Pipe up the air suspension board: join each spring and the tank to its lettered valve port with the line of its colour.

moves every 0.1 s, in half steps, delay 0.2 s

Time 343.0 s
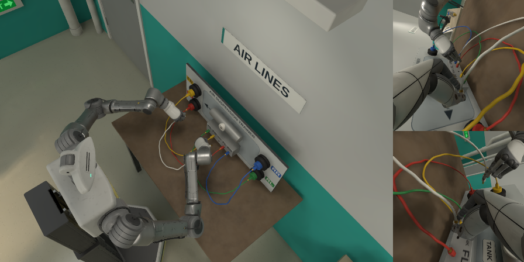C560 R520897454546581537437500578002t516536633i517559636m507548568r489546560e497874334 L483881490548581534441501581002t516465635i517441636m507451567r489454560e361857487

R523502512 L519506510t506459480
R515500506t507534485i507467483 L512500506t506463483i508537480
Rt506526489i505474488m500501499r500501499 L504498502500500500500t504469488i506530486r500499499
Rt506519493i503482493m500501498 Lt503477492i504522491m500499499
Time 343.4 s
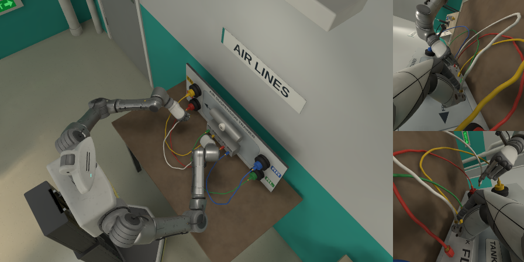C560 R525899458544581538435499576002t516536633i517559636m507548568r489546560e499870338 L488884493549581532443502582003t516465635i517441636m507451567r489454560e366857487

R500498497t506518494i503484494m500500499 Lt503479493i504521492m500500499
Rt506518494i503483494 Lt503479493
Rt506518494r500499501 Lt503479493m500500501r500500501
Rt506518494m500500501
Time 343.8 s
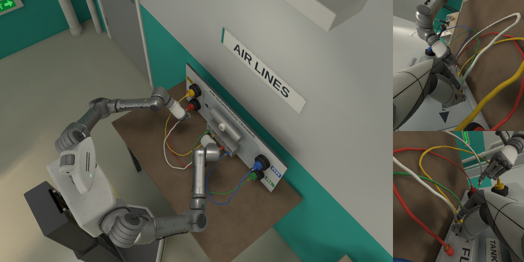C560 R525899458544581538435499576003t516536633i518560637m507549567r489547559e499870338 L488884493549581532443502582003t516465635i517440637m507451567r489453559e366857488

Rt506517494i503481493
R500498497501500502500t506517494 L502494493
R506498498498496507500t506517494 L511482478500498500500
R510498500496494511500t506517494 L521468460
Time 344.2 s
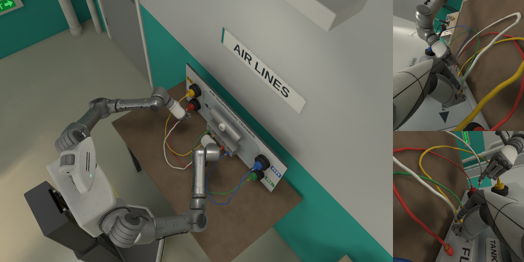C560 R525899458543582539435498576003t516536633i517561637m507549568r489546560e499870338 L488883492549581532443502582004t516465635i517441637m507451568r489453560e366857488

R515498503498494510500t506520493i504478492 L533454442500498503500
R515498506498494507500t506517494i503481493 L544446431500496503500
R512496506t506517494 L550450426501496502500
R509496505t506517494 L552454424501496502500
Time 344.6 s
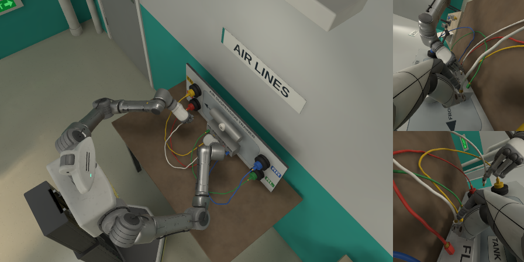C560 R528899459536585538432496573003t516536633i518560637m507549568r489546560e502865340 L496874480547582533441501581004t516465635i517440637m507451568r489453560e375856487

R507500502503500497500t506517494i503482493 L553456423
R504502502508500491500t506517494 L557460425500496500500e585498472
R500508497512502483500t506517494 L561464427e587496468
R497512497518500478500t507520493i504479492 L562468431501496502500t504478493i504522491e586488466
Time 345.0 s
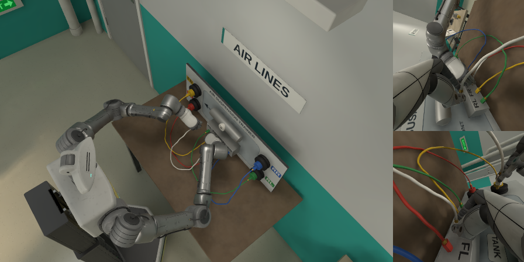C560 R529900460539582541431496573002t516537633i517561637m507549568r489546560e502865341 L508865464545582535439500579004t516465635i517440637m507451568r489453560e391855483

R497514497521498472500t507523491i505475490 L563474441i504521492
R500514497521498472500t507527489i505471487 L559478455500498500500i504522491
R502512499518498478500t507530486i505466483 L544488482t505473490i505525489
R504508502515498483500t508533484i508463481 L529496504t505469488i506529486
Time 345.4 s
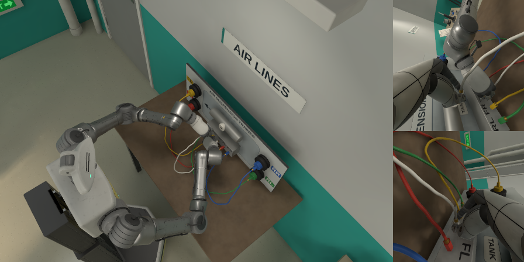C560 R529902460552567552430499572002t517537633i517561637m507549568r489546560e497873335 L522860453543583536437499578004t516466635i518441637m507451568r489453560e408852476

R507504505508498491500t508535482i508461479 L519498513t505465485i506532483
R507500505502498496500t508535482 L512500511500500500500t506464484i507534482
Rt508534483 Lt505471489i505526488m500500499r500500499
Rt508533483 L500498500t504478492i503519492
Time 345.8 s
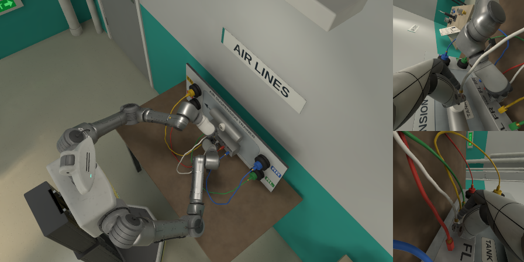C560 R530903460555562556429499570001t517539632i517561637m507549568r489546560e496875333 L526860455543583536437499578003t516465635i518442636m507451568r489453560e412849475

hold
Lt504478493
Li504521492r500500501
hold
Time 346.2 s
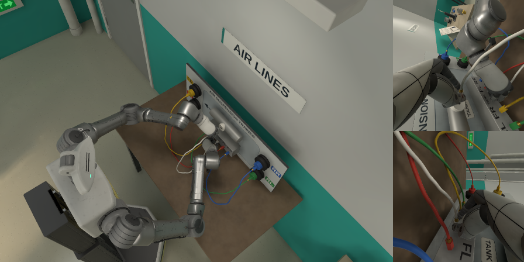C560 R530903460555562556429499570000t517539632i517561637m507549568r489546560e496875333 L526860455543583536437499578003t516465635i517440636m507451567r489453559e412849475

L498498501
hold
hold
R504498499502498499500 L504500505
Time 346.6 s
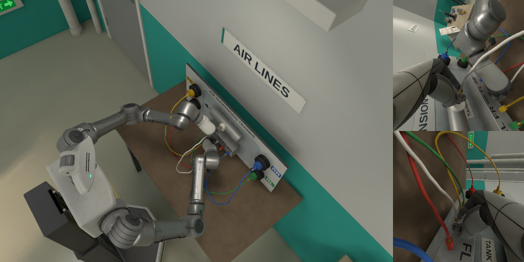C560 R530903460555562556429499570000t517539632i517561637m507549568r489546560e496875333 L526860455543583536437499578004t516465635i517441637m507451567r489453560e412849475

R503498497502494499500 L509502511497502500500
R500498497502494499500 L513502513497504500500
R500498497502494499500 L513500513
R504498499 L512498511
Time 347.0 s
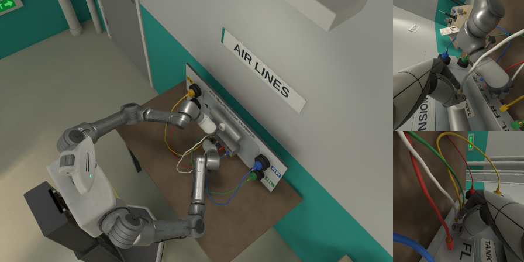C560 R530903460554561559426499568001t517538632i517561637m507549568r489546560e497874332 L528861458544583534438500579004t516465635i517441637m507451567r489453560e412848475

R507498502 L508500506500500497500
R512498508 L504504505508500491500
R519498513 L500510503516500482500
R523498515 L498516501520500474500t505477492i504523491m500501501
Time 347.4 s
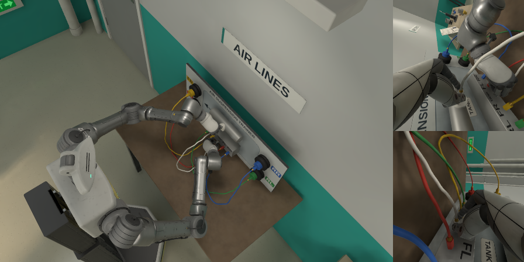C560 R531903460553561560426499567000t517539632i517562637m507549568r489546560e499872332 L530861459548580537439500579003t516465635i518440637m507451567r489453560e413848475

R524500517500500497500t503530486i509457476 L498520501520500471500t505473490i505527488
R519498513t503530486 L500518503521500472500t506469488i506530486
R519498513502500499500t503530486i509457475 L502516506518502478500t506466485i507534483
Rt503530486 L506510508511502486500t507462482i508537480
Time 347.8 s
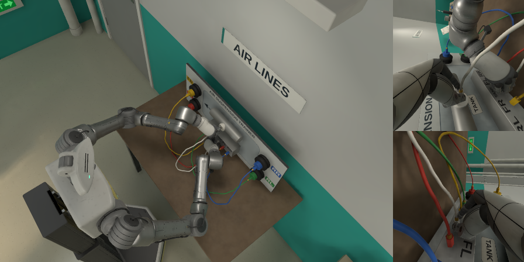C560 R532903461553561560425500566000t517540632i517562637m507549568r489546560e500871333 L530863458562562548439500579003t516465635i517441636m507452568r489453560e406858472

R517498512t503530486 L509506511t507459480i508540477
R509498508t503529486 Lt507459480i509540477
R503498503t503529486 L504502507502500499500t507460481
R498498501t503529486 Lt507460481
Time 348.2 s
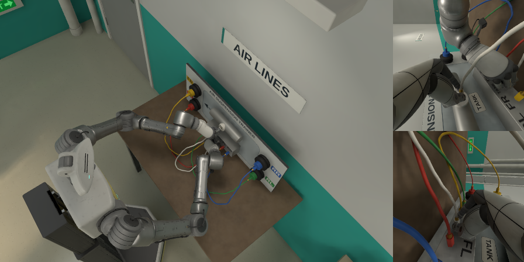C560 R532903461552561560425499566000t517540631i517563637m507549568r489546560e500871333 L531864459565558549440500580002t516464635i518441637m507452568r489453560e404861471

R496496498t503530486 Lt507460481
R496496498t503530486 Lt507460481
Rt503530486i509457476 Lt507460481
Rt503531486 Lt507460481
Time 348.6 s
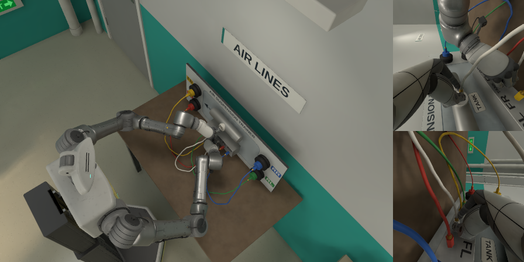C560 R532903461553560560425499566000t517539632i517562637m507549568r489546560e499872332 L531864459565558549440500580002t516464635i517441636m507452568r489453560e404861472

Rt503531486 Lt507460481
Rt503531486
Rt503531485
Rt503531485 L505498506500500500500
Rt503531485 L508500509
Rt503531485 L511500514500502500500
Rt503531485 L517500517502504499500
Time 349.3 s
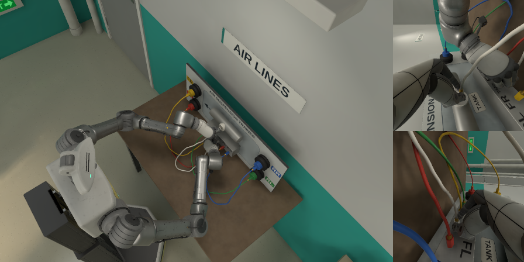C560 R532903461553560560425500567000t517539632i517562637m507549568r489546560e499872332 L531864459565558549440500580002t516464635i517441636m507452568r489453560e404861472

Rt503531485 L518500519
Rt503531485 L519502520502502499500t505460480i509540476
Rt503531485 Lt505460480
Rt503531485 L518502516t505460481
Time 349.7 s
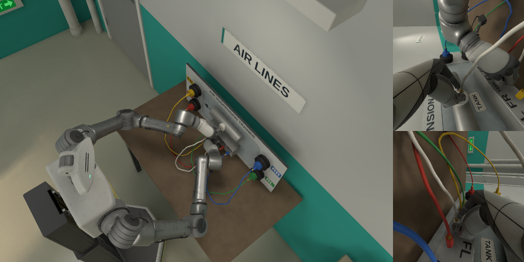C560 R532903461553560560425500567000t517539632i517562637m507549568r489546560e499871332 L532864461566558547442500581002t516464635i518441636m507452568r489453560e405859473

Rt503531485 L514502514t505460481
Rt503531485 L508502509t505460481
Rt503531485 L504500505t505460481
Rt503531485 L498500501t505460481
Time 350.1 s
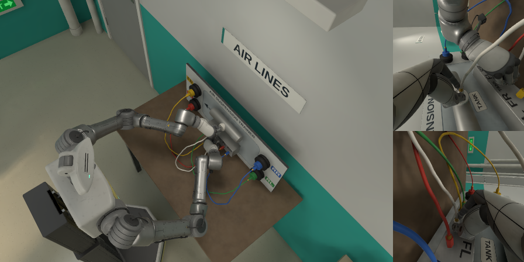C560 R532903461553560560425500567000t517539632i517562637m507549568r489546560e499871332 L532864461567557548442500581002t516464634i518441636m507452568r489453560e404859473

Rt503531485 L495500497t505460481
Rt503531485 Lt505460481
Rt503531485 Lt505460481
Rt503531485 Lt505460480
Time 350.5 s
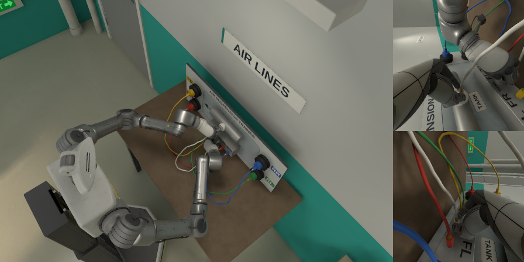C560 R532903461553560560425499567000t517539632i517562637m507549568r489546560e499872332 L532864461567557548442500581002t516464634i517441636m507452568r489453560e404860473

Rt502525489i507464482m500500499 Lt505460481
Rt501516494i504475490 Lt503469487i506532484
Rt500506498i501491497 Lt501489497i502511496
Rt500501500i499500500m500500501 L496498501t500501500i500499500
R496496498t500499500i498501500m500500501
R494492499i499500500 L497494503t500501500
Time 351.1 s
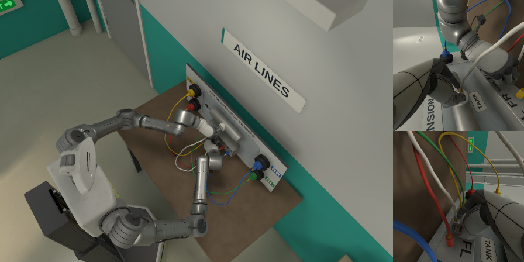C560 R532903461553560560425499567003t517538632i518564637m507549567r489546560e499872332 L532864461567557548442500581004t516465635i517439637m507452568r489453560e404859473

R494486499503500500500i500500499e498504504 L496486501i500500499
R493478495t500498499i499502499e498502501 L493476498t500503499i500499499
R495468484500500500500t499493500i499507498m500499503r500499503e504498489 L486464496t499505499i499494498m500501503r500502503
R498462468t498488501i499511498m500499504r500499506 L477456493t499507500i499489498m500500505r500503507
